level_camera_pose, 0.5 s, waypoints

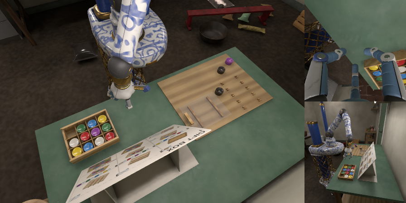R -121 645 411, -10 98 17, -53 9 -84, 50, tips 0 -34 147, 29 16 147, -28 16 147. Base. Camera 1511, 0 85 52, 100 0 0
R470661353490598517447509416050t500500500i500500500m500500500 B500500500

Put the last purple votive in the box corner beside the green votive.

R517660371493599512447507415050
